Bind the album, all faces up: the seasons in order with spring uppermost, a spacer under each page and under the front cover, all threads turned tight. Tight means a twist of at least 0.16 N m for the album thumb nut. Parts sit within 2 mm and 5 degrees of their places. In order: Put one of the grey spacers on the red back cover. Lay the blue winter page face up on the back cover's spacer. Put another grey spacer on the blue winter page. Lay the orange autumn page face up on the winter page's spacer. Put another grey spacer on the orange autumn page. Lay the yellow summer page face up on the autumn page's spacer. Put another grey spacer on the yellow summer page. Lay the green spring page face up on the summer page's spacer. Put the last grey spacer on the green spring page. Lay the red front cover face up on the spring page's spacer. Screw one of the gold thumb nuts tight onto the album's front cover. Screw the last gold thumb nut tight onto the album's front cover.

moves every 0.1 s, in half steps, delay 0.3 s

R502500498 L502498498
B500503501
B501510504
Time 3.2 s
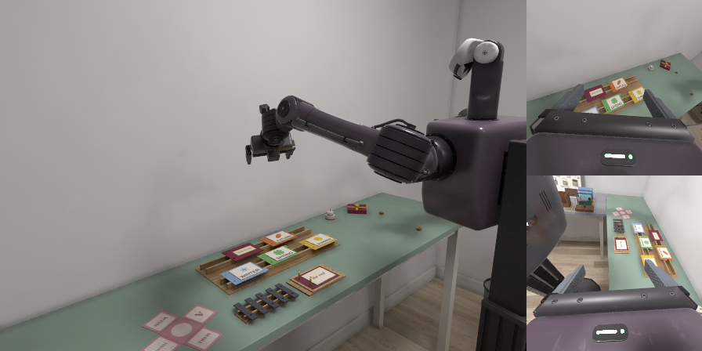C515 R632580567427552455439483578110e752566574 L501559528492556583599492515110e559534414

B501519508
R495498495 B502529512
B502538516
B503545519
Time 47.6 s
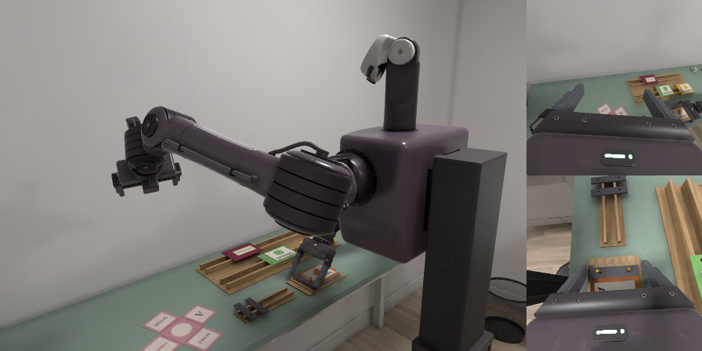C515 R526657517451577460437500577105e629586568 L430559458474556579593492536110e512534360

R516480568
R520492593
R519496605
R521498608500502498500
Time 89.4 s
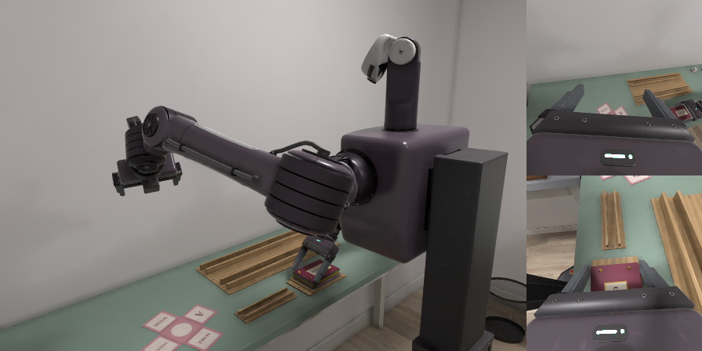C515 R527653517446572457437500578089e631576571 L430559458474556579593492536110e512534360

hold
hold
R502500498500500500510
hold
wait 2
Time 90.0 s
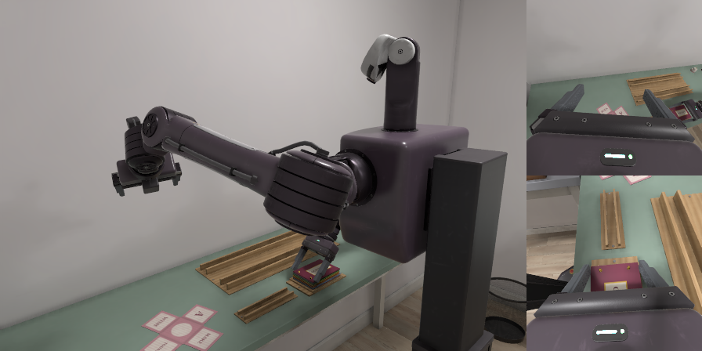C515 R527653517446572457437500578089e631576571 L430559458474556579593492536110e512534360

hold
R502498500
R502496500
R502480500
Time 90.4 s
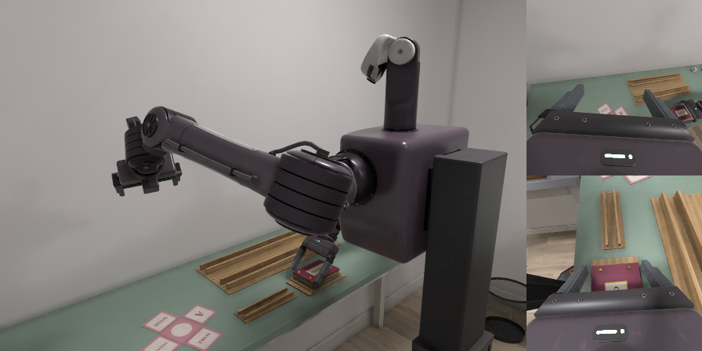C515 R527653517446572457437500578099e631576571 L430559458474556579593492536110e512534360

R504458501500500500460
R512446510500502498460
R522444526501506496460
R539462552504508491500
R555486575504512487500
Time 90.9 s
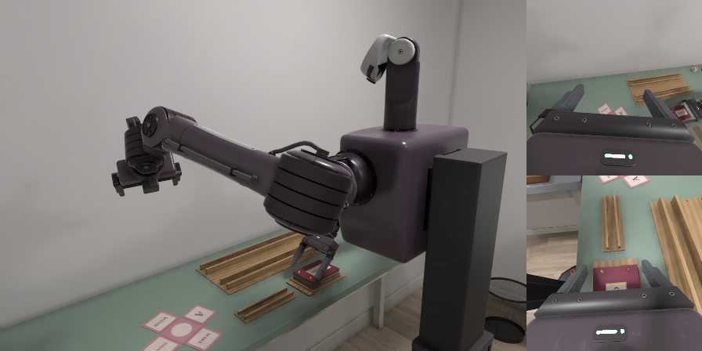C515 R527647518446572457438500578099e633573572 L430559458474556579593492536110e512534360

R567498591505514485460
R572502596505516485471
R571502598505516483500
R571502598505516483500
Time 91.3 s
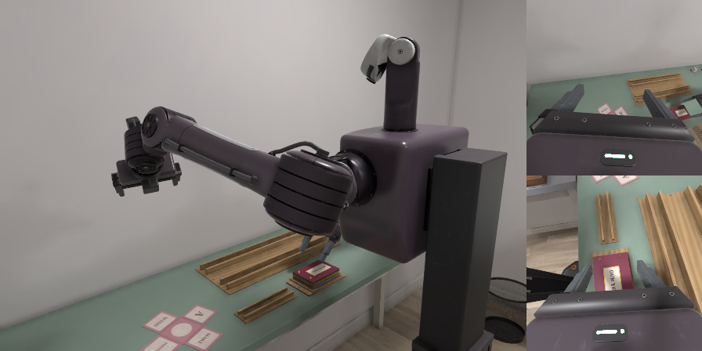C515 R537641531449577463444503583068e645565570 L430559458474556579593492536110e512534360

R571502598505516483500
R571502598505516483500
R573502599505516483500
R573502599507516483500
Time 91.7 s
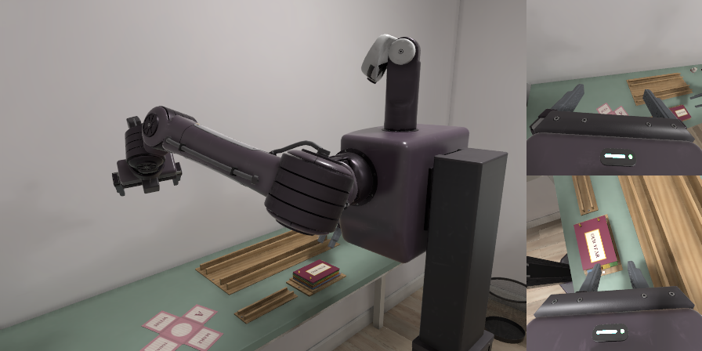C515 R551641550454584471454506589046e654561567 L430559458474556579593492536110e512534360

R573502599507516483500e511484496
R573502599505516483500
R571500598506516481500
R574502597506516481500
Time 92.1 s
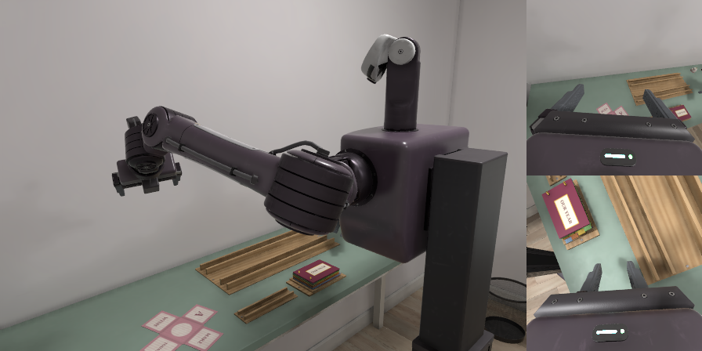C515 R569642575463591481468507594046e661557563 L430559458474556579593492536110e512534360

R572500596507516483500
R572500596507516483500
R574500597505516483500
R574500597505516483500
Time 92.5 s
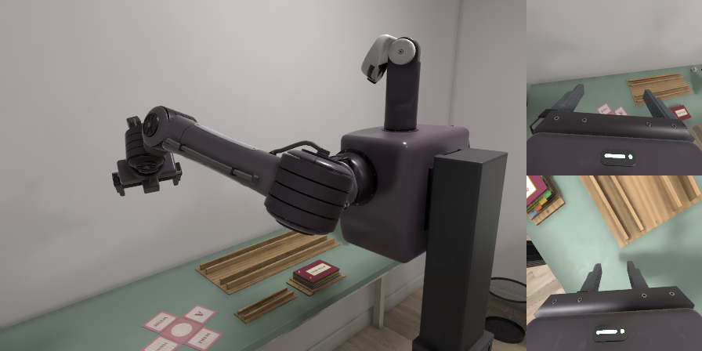C515 R583642594473595487479507598046e661556563 L430559458474556579593492536110e512534360

R572500596508516481500
R572502595508516481500e452492528
R567502589505514483500e440482530
R562498583507514485500e434480529
